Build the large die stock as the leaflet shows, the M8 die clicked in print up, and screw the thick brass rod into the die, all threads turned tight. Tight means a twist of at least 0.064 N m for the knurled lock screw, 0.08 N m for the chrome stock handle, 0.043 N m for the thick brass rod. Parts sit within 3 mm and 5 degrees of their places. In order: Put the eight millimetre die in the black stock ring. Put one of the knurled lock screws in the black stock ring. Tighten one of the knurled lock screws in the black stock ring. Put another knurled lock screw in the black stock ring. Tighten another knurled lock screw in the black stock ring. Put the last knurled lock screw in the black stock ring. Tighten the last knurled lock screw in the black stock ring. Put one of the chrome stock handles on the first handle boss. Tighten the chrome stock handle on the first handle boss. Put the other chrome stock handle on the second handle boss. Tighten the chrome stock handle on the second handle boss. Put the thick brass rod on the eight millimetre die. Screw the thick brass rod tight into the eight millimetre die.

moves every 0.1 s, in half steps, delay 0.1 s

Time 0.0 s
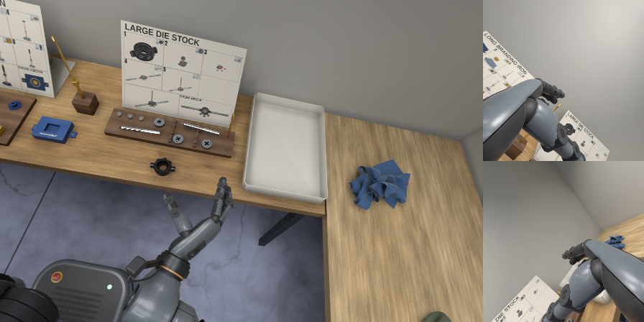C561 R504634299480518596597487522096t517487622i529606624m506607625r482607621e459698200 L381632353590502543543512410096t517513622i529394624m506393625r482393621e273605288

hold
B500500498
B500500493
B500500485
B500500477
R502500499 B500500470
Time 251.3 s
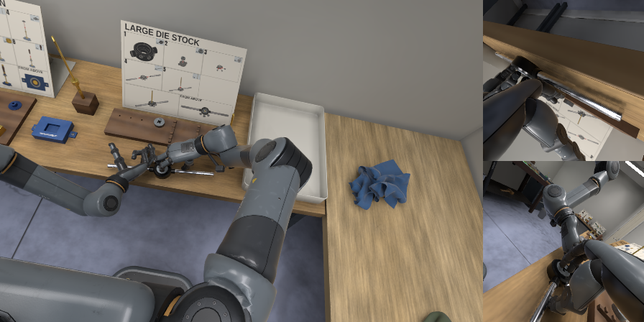C561 R482713350471596498406471481057t517510624i527583625m506583624r487540567e543610307 L449706360473494596415455473096t517513622i529396624m506393625r487460567e380633315

L498514447i500496499
L498516444i501494498e504518492
L500516443e505518493
L500518443i501491497e502520490
Rm500492502 L500518456i501490496
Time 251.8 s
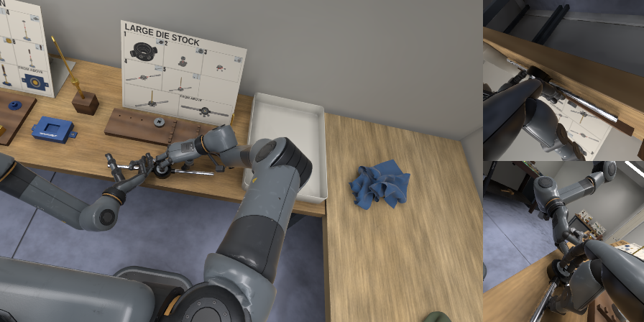C561 R482713350471596498406471481057t517510624i527583625m506583624r487540567e543610307 L449705349472493596414457472096t517513622i529399625m506393625r487460567e379636313

L499516467i501489496
L499502477i501488495
L498486488i501487495
L500486500i501489495
R503528497498502491500 L501492517i500496498
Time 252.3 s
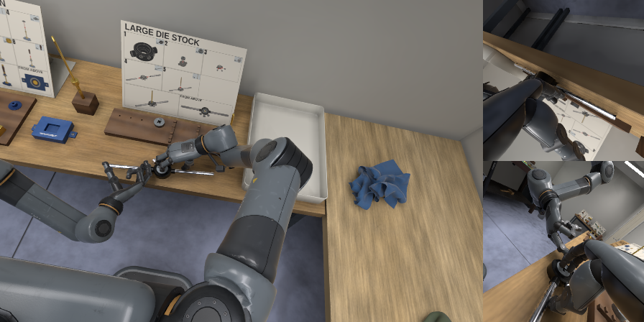C561 R482713350471596498406471481057t517510624i527583625m506584625r487540567e543610306 L448704342473493596415455473096t517513622i529392623m506393625r487460567e378637312

Rm500492501 L501498546i500503501
Ri500499500 L501504567i500504502e506480513
L499520552e512494508
L502534524e513510500
L501526504
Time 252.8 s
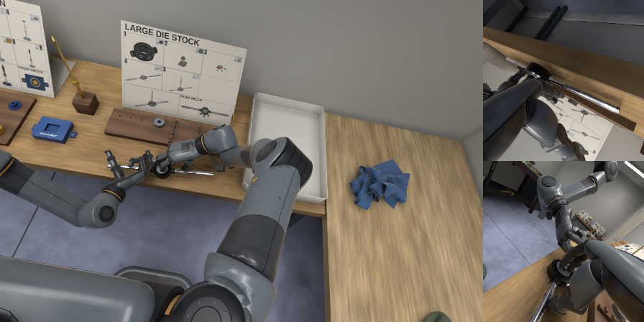C561 R482713350471596498406471481056t517510624i527583625m506584625r487540567e543610306 L449704353473493596415454473096t517513622i529394623m506393625r487460567e378634314

R503528497i500500499 L496520495
Ri500501500 L497518477i501494498
Rt501502499 L497518456i501493498
Rm500492501 L499518442i501492497
L498514447i501491497
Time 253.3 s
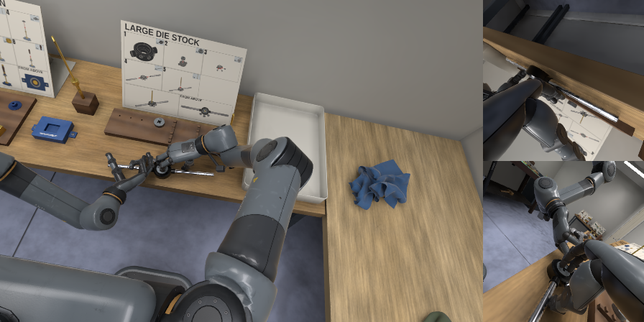C561 R482713350471596498406471481056t517511624i527583625m506584625r487540567e543610306 L449705350473493596414457472096t517513622i529399625m506393625r487460567e379636313

Rt501500500 L499500464i501490496
L500486484i501489496e497488505
L501486502i501489496
Rt501500501 L500492513i500497499
Li500504502
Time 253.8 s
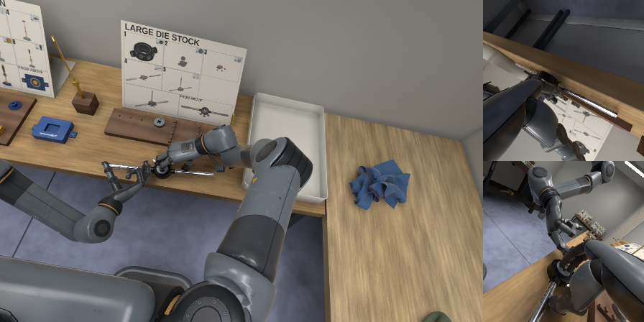C561 R482713350471596498406471481056t517511623i527583625m506584624r487540567e543610306 L448703342473493596415455473096t517513622i530388621m506393625r487460567e378636313

Li499505502
L501502504i500504502
hold
Rt501500500
hold
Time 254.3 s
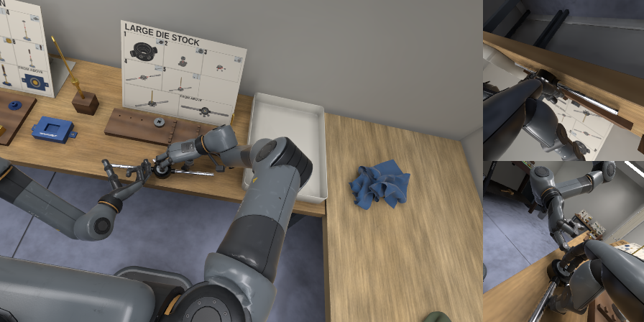C561 R482713350471596498406471481057t517511624i527583625m506584624r487540567e543610306 L448702343474493596415454473096t517513622i529393623m506393625r487460567e377635313

Rt501499500 L498500504t500497501i500503501m500503500
L485490504497498497500t500492502i499508501m500508500
L475480505495494491500t500488502i499512501m500512500
L481486505491482476500t500490501i499510500m500512500
R503524497 L492498509484468462500t500489500m500512500
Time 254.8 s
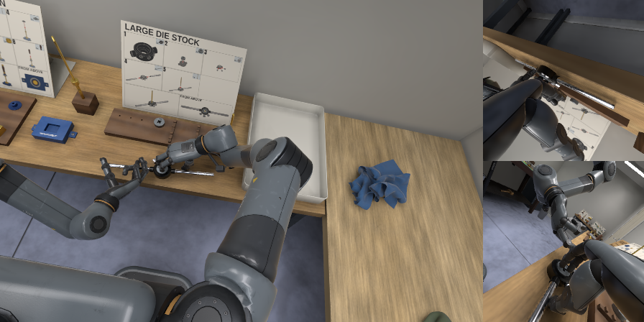C561 R482713350471596498406471481057t517510624i527583625m506584624r487540567e543610306 L445700344471496596414456473087t517506624i528404626m506400625r487460567e374633313

R503514497 L496504511480462454500t500490500i500505499m500512500e492520484
R503500497e512494495 L498506510479462453500t500490500i499509499m500512500e491516486
R503488497e521492491 L496506508479464453500t500489500i499510500m500512500e489514483
R503478497t501498500i500501500m500495499e521486491 L495504507479464453500t500490500i499510500m500512500e485512481
R499474496502504490500t500498500m500503499e518476493 L494502505479462453500t500490500i499512500m500512500e483512480
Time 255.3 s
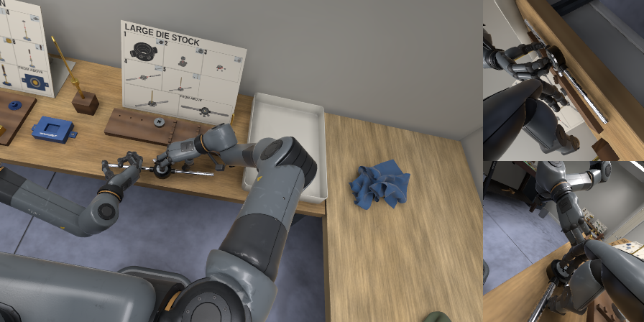C561 R483712350474597497405474482055t517510624i527583625m506578626r487540567e546609305 L443701345447531579415485449056t517490624i527417625m506419625r487460567e371637308

R497478497502508480500t499499500m500507499e515466496 L492502506481462451500t500491500i499512500m500505500e481510480
R496480498503514469500i500501500m500507500 L491504508481462451500t500491500i499506500m500505500e478506479
R495488497504518463500 L489504509479464453500t500501500m500501500e477504478
R497504497502512475500m500502500 L489504509479464453500t500492498i500506498m500508498r500500499e474502478
R500520497501504489500 L488506507479462453500t500498500i500503500m500502500r500499500e474500478
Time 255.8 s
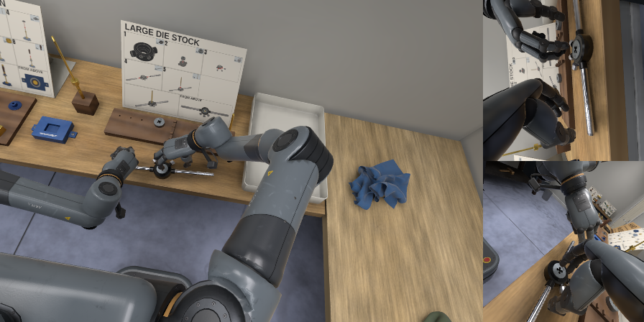C561 R483707349495600501400495491059t517508624i527585625m506584625r487540567e547597306 L441703347447570548438506422032t517478624i526429625m506430625r487460567e365640303

R502526499 L489506509479462453500t500493499i500504499m500503499
R502524499 L491506508481464451500t501484496i499507498m500506498r500500498
R500520500 L488506507481462451500t500499500i500499500m500498500r500500501
R500522500m500501500 L485508507480462454500t500504501m500497501r500500501
L485510510480466457500e474494475
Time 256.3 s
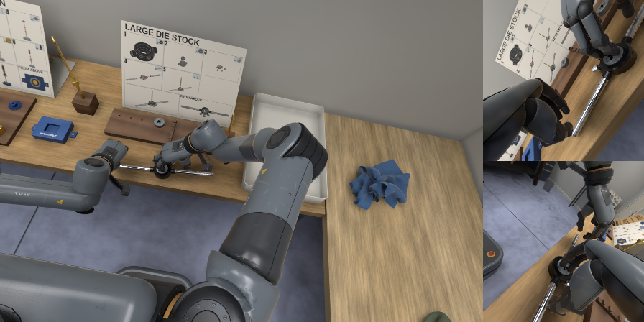C561 R483711349499600502400499493059t517508624i527584624m506584624r487540567e545599307 L439706347475596515475509404013t517466621i525437623m506437623r487460565e358640295

L488514510483470460500e477492478
Ri500502501m500503501 L491524508490482475500
Ri500503501 L495530504495492491500
L500522503
hold
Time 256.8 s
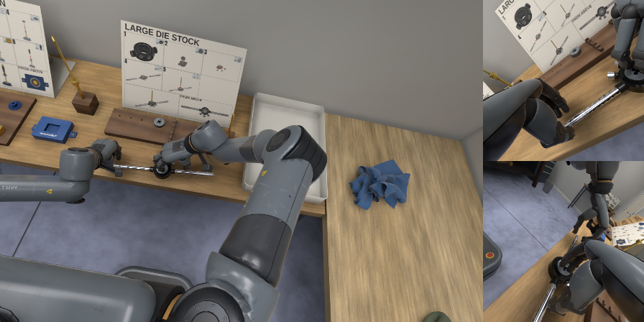C561 R483711349498600502400498493059t517508624i527583624m506584624r487540567e545600306 L437711348502600499498499400026t517474624i525432624m506432624r487459567e353640290

Ri500503501m500504501
Ri500504501
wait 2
R500524500 L500516503
R500526500i500505500 L500526500500496500500t500497500i500502500m500502500
Rm500504500 L501522492495488497500t500495499i500501500r500500499
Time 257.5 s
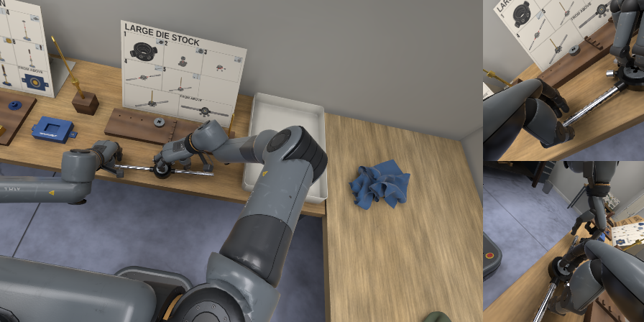C561 R483711349497600501400497493059t517508624i527584625m506585625r487540567e545600306 L437713348501600499498499400026t517475624i525432624m506432624r487459567e354641290

L502512483487480497500t501485496i500506499m500506498r500500498
R500526500 L502506475480476498500t500498500i500501500m500501500r500501500
R502526499i500505500 L503504469477474498500t501491498i500505499m500506498r500500499
Rm500501501 L503504472479476497500t501485495i499509497m500509496r500500497
L502504477483480498500t502483494i499510497m500510496r500500497
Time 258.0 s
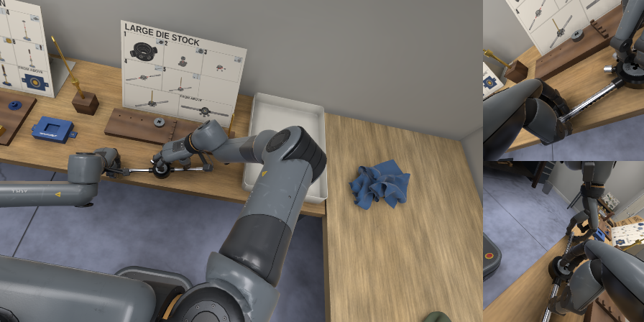C561 R483711349497600501400497493062t517508624i527586625m506588624r487540567e545600306 L438715342505599487517487402015t517466622i525435624m506434624r487460566e357645288

Rm500498501 L501502489490488500500t499509502i500499501m500500501r500500502
Ri500503500m500497501 L500502497t499511503e501498504
Rm500496501 Lt499512503i500498501m500499501e498494504
Ri500502500m500495501 Lt500506501
Rm500494501 Lt500501500
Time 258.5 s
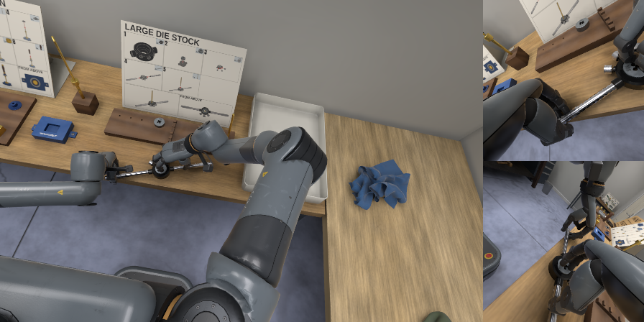C561 R483711349496600502400497493063t517508624i527586624m506589624r487540567e545600306 L438715338507598481526479406020t517471624i525436625m506435625r487460567e358646289

L500506503t500498499m500501500
Rm500493501 Li500499501
L494508505499504498500
Rm500493501 L491510508497506500500t500498500
Rm500492501 Lt500496500i500498500
L494508505
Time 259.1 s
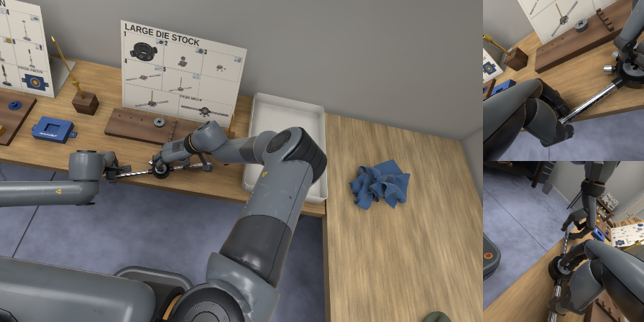C561 R482711349496600502400497493062t517508624i527585624m506588624r487540567e545600306 L438715338507598480523479405018t517471623i525437625m506436625r487459567e357645288

Rm500491501 Lt500496500
Ri500503501m500491500 L495508504t500496500
Rm500490500
Rm500490500 Lt500499500
Rm500491500 Lt501488496i500504499m500506498r500500498
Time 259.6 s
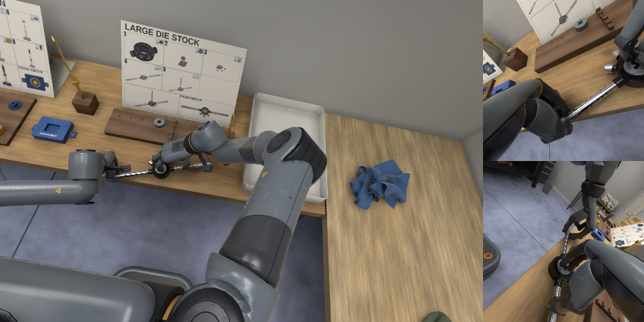C561 R482711349496600502400497493061t517508624i527585625m506586625r487540567e545600306 L437715338507598480523479405013t517466624i525437624m506436624r487459567e357645289

Lt503475489i499511496m500513494r500500497
Lt505465482i499517494m500517492
Ri500503500m500494500 Lt505467483r500500497
Li499516494m500516492r500500497
Rm500495500
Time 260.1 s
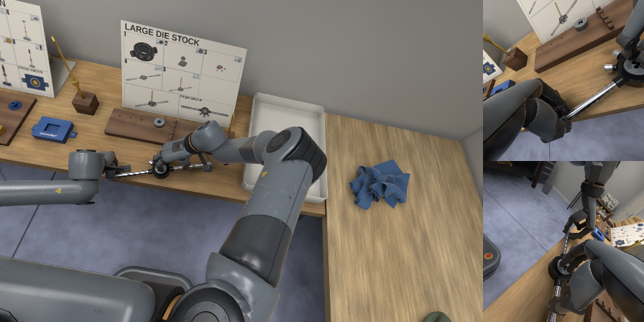C561 R482711349496600502400497493059t517508624i527585625m506584625r487540567e545600306 L437715338507598480523479405008t517463622i525439623m506438624r487459563e357645289

Lr500500497
hold
Ri500503500m500496500 L498506504501500502500
L497506503510500502500r500499497
L498506501517500504500
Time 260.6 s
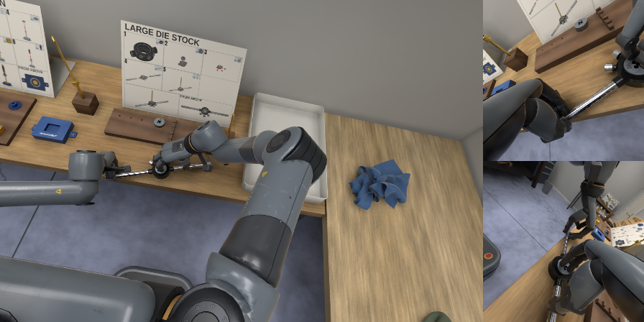C561 R482711349497600502400497493059t517508624i527585625m506584624r487540567e545600306 L437715338507598482523481405008t517463622i525439623m506438624r487459560e357645288

Rm500496500 L498506501524500507500
L497504500530500509500
Rm500497500 L499506498536500509500t505469484r500499499
L499506498540500511500e511520488
L499506498544500513500
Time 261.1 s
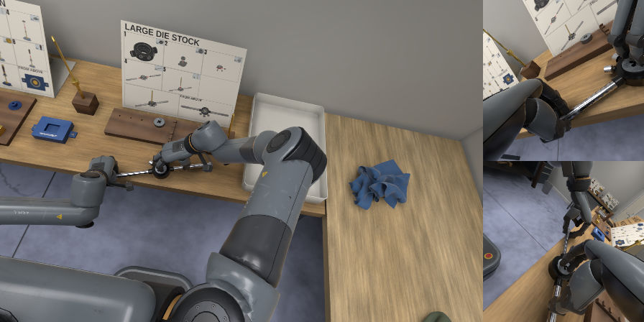C561 R482711349497600502400497493060t517508624i527586625m506584624r487540567e545600306 L437716338500600509524509403007t517461622i525438624m506437624r487458557e357649284

L499506498547498513500t505471485i499518493m500518491
L497506497546498512500
Rm500497501 L499506498543500511500e523522494
Ri500501500 L499506498540500511500
L499504498536500509500t505473487i498520492m500520490
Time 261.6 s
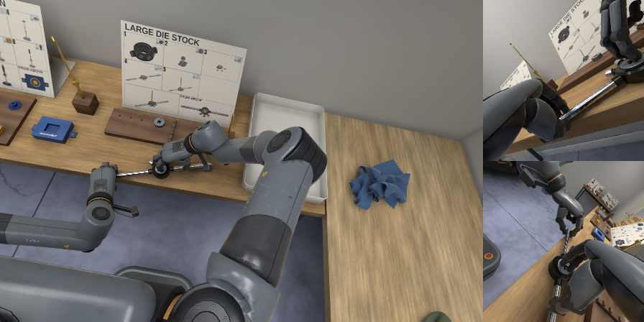C561 R482711349497600502400497493060t517508624i527586625m506585624r487540567e545600306 L437716337490587548522549415007t517460621i525437624m506436625r486457557e363655282

L498504501529500507500
Rm500498501 L498502501524500507500
L498500501515500503500
Ri500501501
L498498504
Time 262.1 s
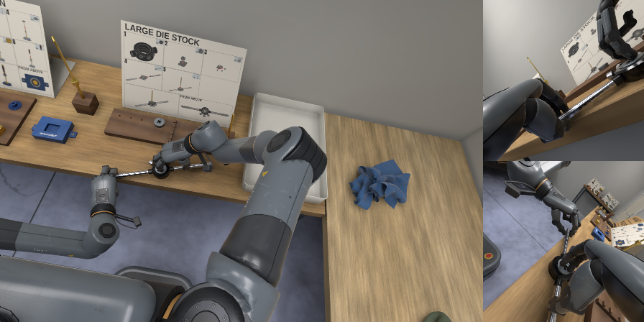C561 R482711349497600502400497493060t517508624i527586624m506584624r487540567e545600306 L437717337487576564519565427007t517460621i525437625m506437625r486457557e367659280

Rm500499501
Ri500500501m500499501
hold
Lt504480491i499515494m500515492
Rm500499501 Lt501493498i500505499m500505498
Lt500501500i500499500m500499500
Lt500501500i500499500m500499500
Rm500500501 L498500504501500502500t500501500i500498500m500498500
Ri500500499 Lt500501500i500497500m500498500
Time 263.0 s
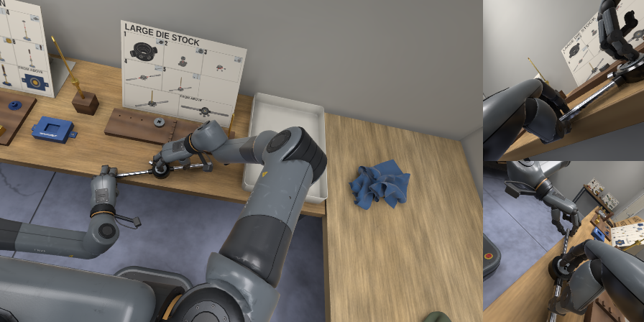C561 R482711349496600502400497493060t517508624i527585625m506584625r487540567e545600306 L437716337486575565520566427012t517463622i525435625m506435626r486457557e367659280

Lt500502500i500496500m500496500
Lt500502499i500498500m500497500
Ri500499500 Li500501500
Li500501500
Ri500499501m500501502 L501502504497500500500t500502501r500501502
Rm500502502 L501500507483500496500t500504502m500501499r500501505
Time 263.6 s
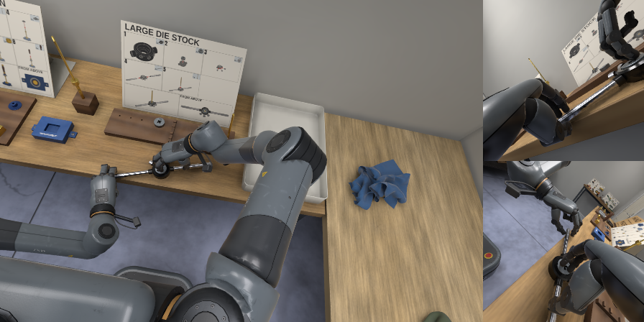C561 R482711349497600502400497493060t517508624i527585624m506584624r487540567e545600306 L437716337486575565519566428017t517466621i525433625m506431626r486457557e367659280

L498498510465500492500t500505502m500502499r500501505e476478509
Ri500499501 L496498511449500488500t500505501r500501506e466470512
L499498514440500484500r500501505e466466512
L504496520447506489500r500501504
L507496528461514493500
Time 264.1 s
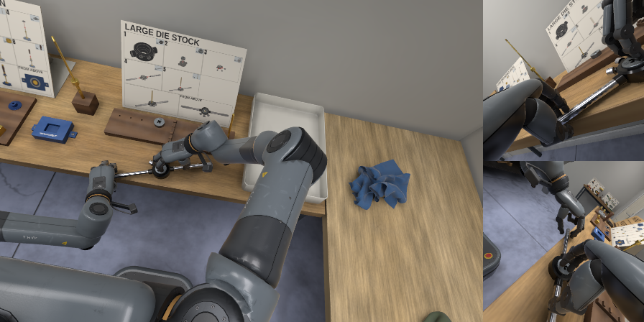C561 R482711349497600502400497493060t517508624i527585625m506584625r487540567e545600306 L437716338494594535523535409022t517472623i525433625m506433625r487459564e361653282

Rm500502501 L512500537471524496500r500500501
Rm500503501 L516500544479532499500r500500501
Ri500498500 L518498550483534498500
L516500551483532498500t502495500
L515504550486528499500t503491500e502468537
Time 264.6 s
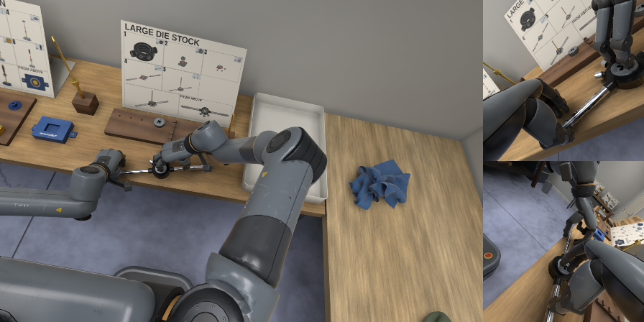C561 R482711349497600502400497493061t517508624i527587625m506584625r487540567e545600306 L441716346501600508500508400031t514480624i525433625m506433625r487460566e357644290

Ri500497500 L515502547489524499500t504483499
R504526499499500493500i500496501 L509500536494516499500t504478498i500501500m500502500
Rm500505502 Lt502485498i500499500m500499500
Lt501493498
Ri499494500 Lt501493499i500499500m500499500
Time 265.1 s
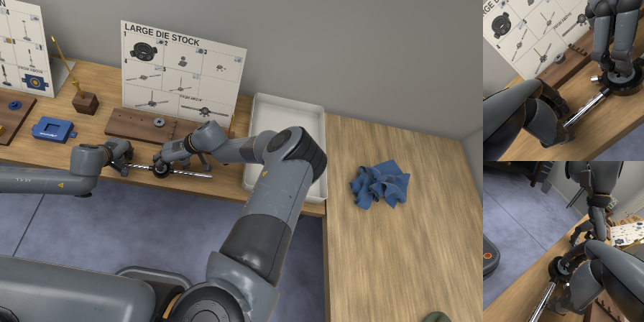C561 R482711349497600502400497494061t517508624i527588625m506583624r487540567e546600306 L444716353502600499482499402025t516476624i525435625m506435625r487460567e357639296

Ri499493500m500506501
Ri499492500 Lt501494499
Lt501494499
R506522498i499491500m500507502
R504510499
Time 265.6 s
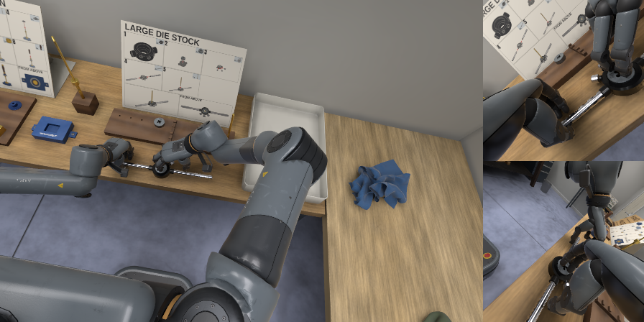C561 R482711349497600502400497494061t517508624i527588625m506583624r487540567e546600306 L444716353502600499482500402024t517474624i525433625m506433625r487460567e357639296

R501494502i499490500m500508502 Lt501494499
R498474501m500507501
R501454504500500497500t500503500i500496500m500495500
R516444513500508497500t500509500i499494500m500490499
R532444526499520498500t500512500i499490500m500489499 Lt500500499
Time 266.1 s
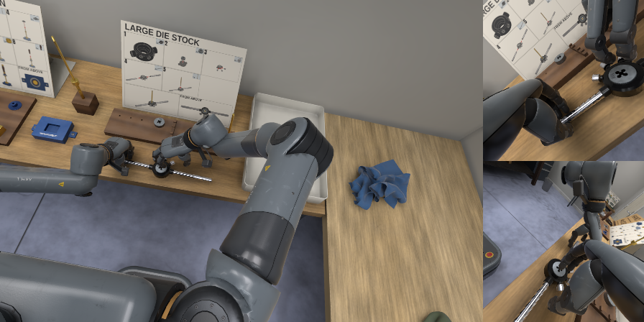C561 R483704350500600502400500495056t517510624i526577625m506587626r487540567e546594306 L444716353502600499482500402019t517469623i525434625m506434625r487460567e357639296

R553444545498532501500t500511500i499495500m500488499
R570446556498540501500t500510500i499494500m500487499e537470472 Lt499504500
R575448560500544500500t500500499i500498500m500498500e541484471 Lt499504501
R574448561500544500500t501510497i499491498m500495498r500500498e537488472
R574448561498544501500t500502500i500499500m500497500r500500501e529490476
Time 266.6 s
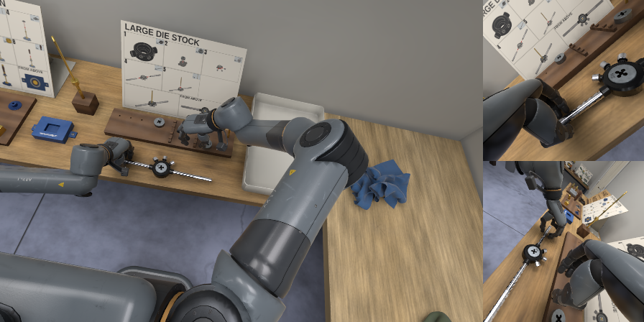C561 R500688364500600502404500529032t517522623i525568625m506573625r487540567e554585300 L444716353502600499482500402022t517472623i525434625m506434625r487460567e357639296

R574446561497544500500m500495500r500500501e523488478
R574446561499544498500t499500502m500497501r500500501e519486479
R571450561500542500500t501511497i500494498m500495498r500500498e514494486
R565462553500536500500t500501500i500501500m500499500r500500499e508500494
R555478545500528500500i500501500e503506500
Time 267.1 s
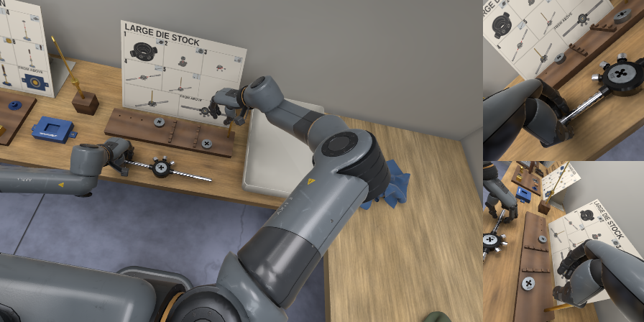C561 R520674381500600500424500565018t517531623i525564624m506566624r487540566e560582294 L444716353502600499482500402023t517473623i525434625m506434625r487460567e357639296

R541500534500514500500r500500501e499522508
R529516523500504500500
R515512511
hold
Lt500501500
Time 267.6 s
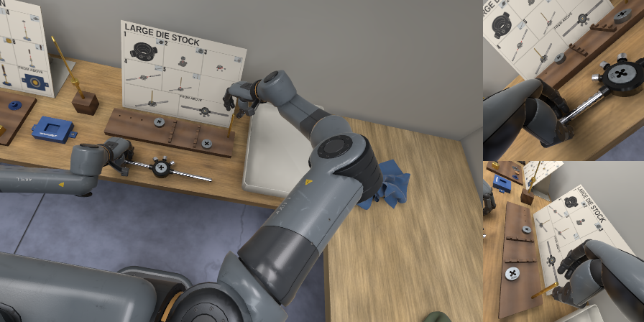C561 R528674388500600500431500572024t517526624i525567624m506567625r487540567e560586295 L444716353502600499482500402023t517473623i525434624m506434625r487460567e357639296

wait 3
Lt501500501i500499500
hold
R502500499
hold
hold
R499514498 Lt500501500i500501500
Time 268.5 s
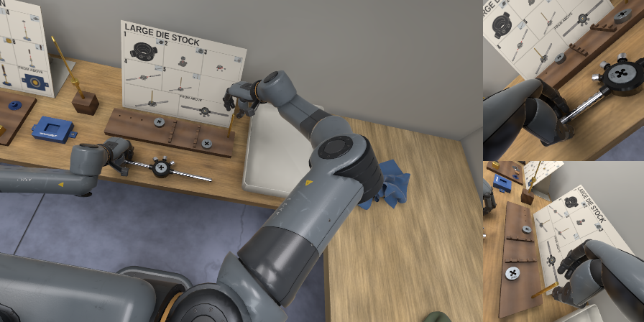C561 R528674387500600500431500572024t517526624i525567624m506567625r487540567e561586295 L443716353502600499482500402023t517473624i525433625m506434625r487460567e357639296

R499528498
R500534500
R498530501
R498518501
hold
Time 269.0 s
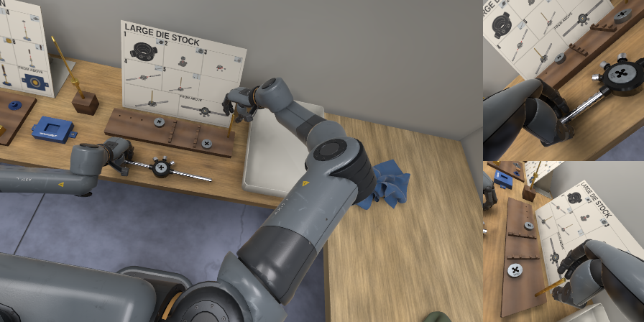C561 R528681387500600500431500572024t517526624i525567624m506567625r487540567e560590296 L444716353502600499482500402023t517473624i525434625m506434625r487460567e357639296

hold
Rt500504500i500498500m500497500 Lt500501499
Rt500506500i500496500m500495500
Ri500496500m500495500
Rt500505500i500496500m500495500
Rt500504500i500496500m500495500 Lt500500501i500499500
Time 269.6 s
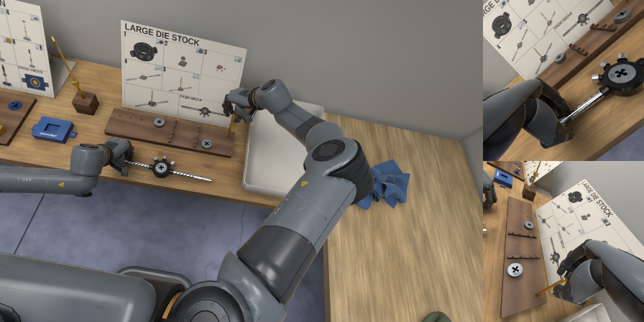C561 R528682387500600500431500572016t517531624i525564624m506563625r487540567e560591296 L444716353502600499482500402023t517474623i525434624m506434624r487460567e357639296

Rt500504500i500495500m500495500
Rt500505500i500495500m500495500 Lt500499500
Rt500505500i500495500m500495500 Lt500499500
Rt500505500i500495500m500495500
Rt500505500i500495500m500495500
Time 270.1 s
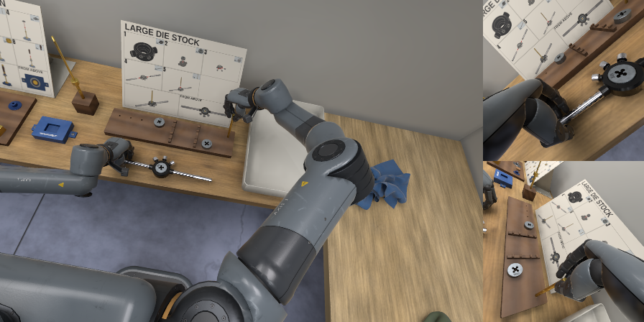C561 R528681387500600500431500572003t517537624i524557625m506556625r487540567e560591296 L444716353502600499482500402024t517473623i525433624m506434625r487460567e357639296

Rt500502499i500499499m500499499
Rt501506498i500498499m500498498r500500499
Rt501510496i500497498m500496497r500500497
Rt501510496i500496498m500495497
R500500500t501510496i500495498r500500497 Lt501499500
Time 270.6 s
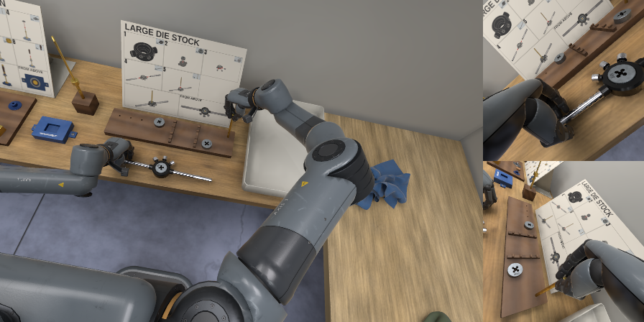C561 R528682387500600500431500572000t517540624i524555624m506554625r487540566e560591296 L444716353502600499482499402023t516473624i525433624m506434625r487460567e357639296

Rm500495498r500500497
Rr500500497
Rr500500497
hold
R500498500r500501497
